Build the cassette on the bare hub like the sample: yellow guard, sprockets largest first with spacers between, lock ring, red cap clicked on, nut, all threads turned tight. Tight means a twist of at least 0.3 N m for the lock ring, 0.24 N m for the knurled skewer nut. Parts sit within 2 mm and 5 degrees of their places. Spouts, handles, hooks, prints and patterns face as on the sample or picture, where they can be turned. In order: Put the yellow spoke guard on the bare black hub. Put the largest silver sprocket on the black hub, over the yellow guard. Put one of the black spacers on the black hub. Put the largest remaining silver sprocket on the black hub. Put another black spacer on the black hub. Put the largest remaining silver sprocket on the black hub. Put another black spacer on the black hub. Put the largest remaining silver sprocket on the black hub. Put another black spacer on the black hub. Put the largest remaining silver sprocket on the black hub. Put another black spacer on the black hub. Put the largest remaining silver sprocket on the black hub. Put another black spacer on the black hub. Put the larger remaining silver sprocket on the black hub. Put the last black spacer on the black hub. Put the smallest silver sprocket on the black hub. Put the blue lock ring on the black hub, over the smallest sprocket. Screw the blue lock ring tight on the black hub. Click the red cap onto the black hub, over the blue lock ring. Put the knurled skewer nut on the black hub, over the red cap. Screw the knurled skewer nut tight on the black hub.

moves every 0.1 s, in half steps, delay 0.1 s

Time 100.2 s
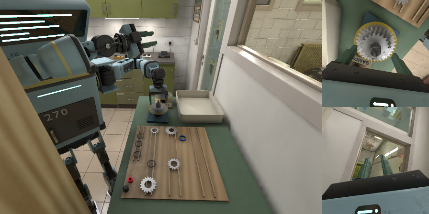C533 R493528422577498564464416541030e389543343 L497639477500600500402500482097e451587539

L522444431500504500462e580494462
L525470399500506500500e603486440
L516492379500506500487e608484426
L491500374500506500500e602490418
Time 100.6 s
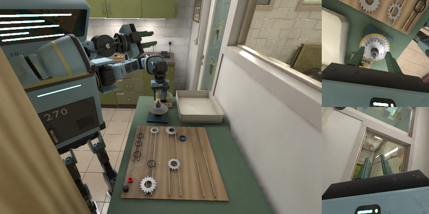C533 R493528422577498564464416541030e389544343 L500627464500600500401500485057e466585531

L467500378500506500500
L461500378498506500500
L467504374498506500500
L479508371500506500500
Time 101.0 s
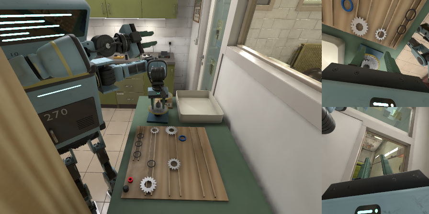C533 R493528422577498564464416541030e389543343 L495626434500600500401500490053e491583506

L487514371500506500500
L489528372498508500500
L490542378498508500500e534504380
L492552382498508500500e524508383
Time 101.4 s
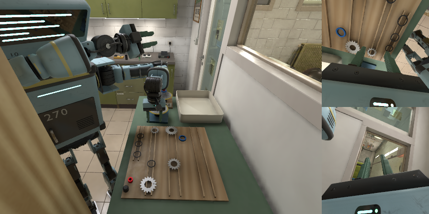C533 R493528422577498564464416541030e389543343 L492630409500600500400500494053e500583485

L494556384498506500500
L494564386500506500500
L494562394498508498500
L496570422
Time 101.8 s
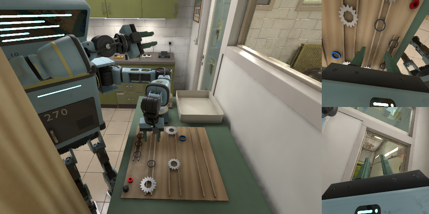C533 R493528422577498564464416541030e389543343 L490641384499600501400499499053e504586460

L498574456498502500500
L501566482
L504548496
L504528500
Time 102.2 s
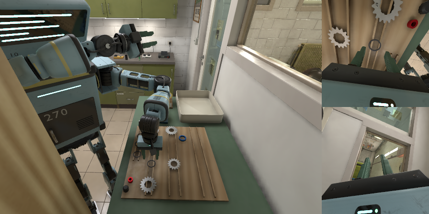C533 R493528422577498564464416541030e389543343 L489656372499600500400499501053e502593448

hold
hold
hold
L500516502
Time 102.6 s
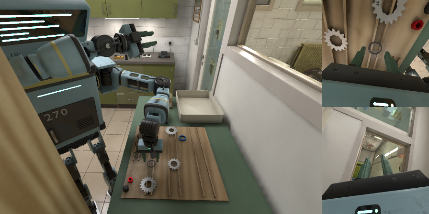C533 R493528422577498564464416541030e389543343 L490660372500600500400500501053e502595448

L500530502
L500530500
L500518498
L500510500
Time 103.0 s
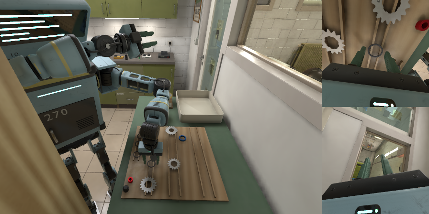C533 R493528422577498564464416541030e389543343 L490665372500600500400500501053e502597447

L500508500500500500481
hold
L502502500
hold
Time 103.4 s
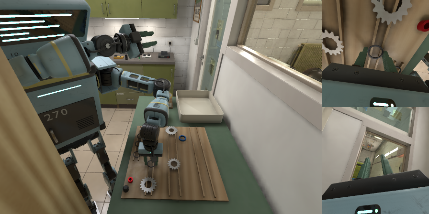C533 R493528422577498564464416541030e389543343 L490666372500600500400500501042e501598447

hold
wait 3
L500474502
L500446506e505468510
L503422524
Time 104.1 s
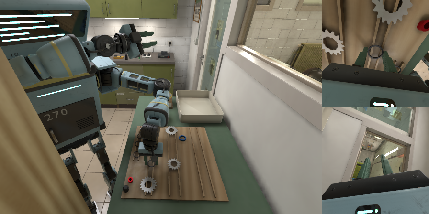C533 R493528422577498564464416541030e389544343 L490664372500600500400500501041e502597448

L503414550500498500500
L504420580502496500500
L507426598502494500500
L508430608
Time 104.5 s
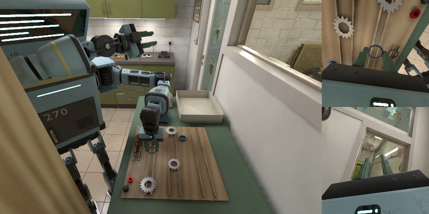C533 R493528422577498564464416541030e389544343 L491647382500600499400500500041e503589458

L508432610502496502500
L507436600502494502500
L507444586
L511460559502496500500
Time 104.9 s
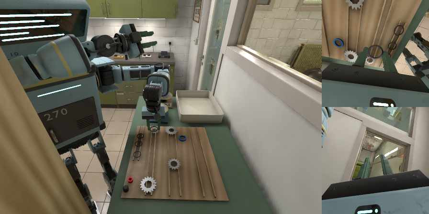C533 R493528422577498564464416541030e389544343 L492632405500600499400500496041e501583481

L516478533
L513490513
hold
hold
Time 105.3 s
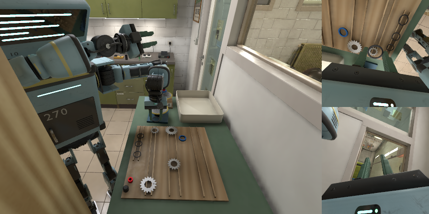C533 R493528422577498564464416541030e389544343 L494627414500600500400500494041e499582490

hold
B500500504
B502500515
B505499531
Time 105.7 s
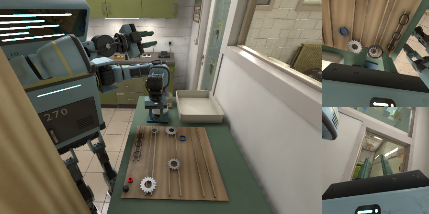C533 R493528423576498564464416540030e390543343 L495626415500600500400500493041e498582490

B508498546
B510498558
B511498566
B511498570
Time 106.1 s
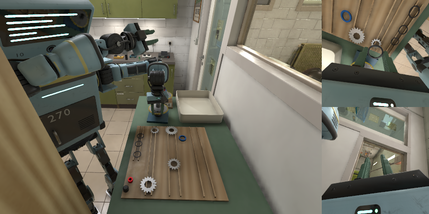C533 R493528440564498577458416534030e406543344 L496626432500600500403500476041e487582508

B511498570
B511498565
B509498555
B507498543
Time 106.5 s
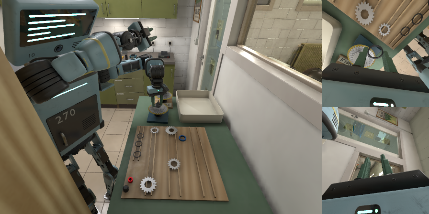C533 R491528458550498587452416526030e419543347 L495626451500600500408500460041e474582522

B505499529
B502499513
hold
hold
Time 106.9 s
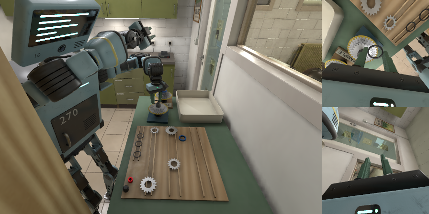C533 R489528465544498590451416522030e427543350 L493627458500600500412500453041e465582529

hold
hold
hold
L509500516
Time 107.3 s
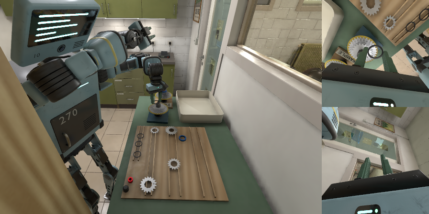C533 R489528465544498590451416522030e427543350 L493627458500600500412500453041e466582529

L516500533
L515500559500498500500
L510504580500496500500
L506520576
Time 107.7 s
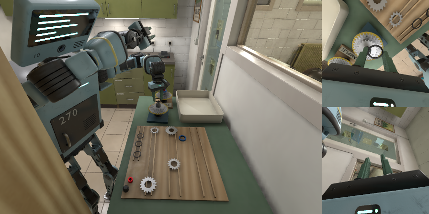C533 R489528465544498590451416522030e427543350 L496627470500600500412500452041e458583536

L503536556500498500500
L502542530
L501540512
L500536502
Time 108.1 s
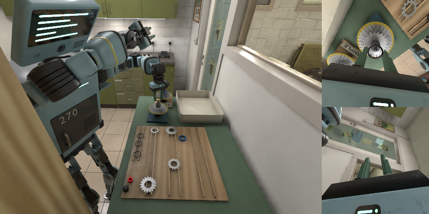C533 R489528465544498590451416522030e427544350 L497635477500600500413500451041e452584540

L498530500
L498518500
hold
hold
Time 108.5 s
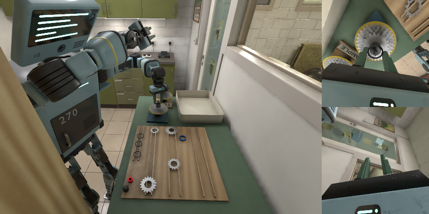C533 R488528465544498590451416522030e427543350 L496639478500600500413500451041e452585540

hold
L502500500
hold
L502508500
L500514500
L500518500
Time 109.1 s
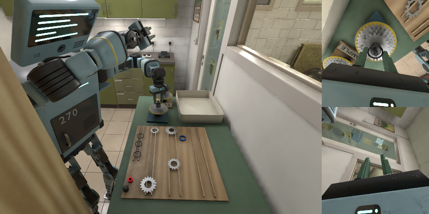C533 R488528465544498590451416522030e427543350 L497640478500600500413500451041e452585540

L500516500
hold
L498504500
hold
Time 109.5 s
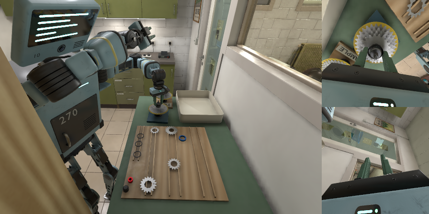C533 R488528465544498590451416522030e427543350 L497643477500600500413500451041e452585540

hold
hold
L498502498
hold
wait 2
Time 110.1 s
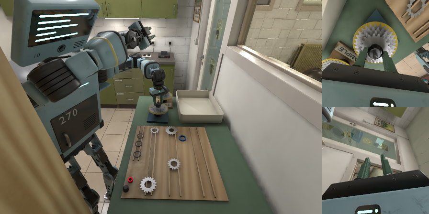C533 R488528465544498590451416522030e427543350 L497643477500600500413500451041e452585540

L500500500
L500504500
L500510500
L500512500
L500512500
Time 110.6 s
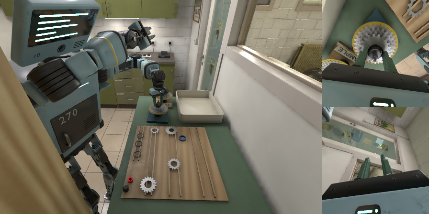C533 R488528465544498590451416522030e427543350 L496644477500600500413500451041e452585540

L500512500
L500510500
L500510500500500500510
hold
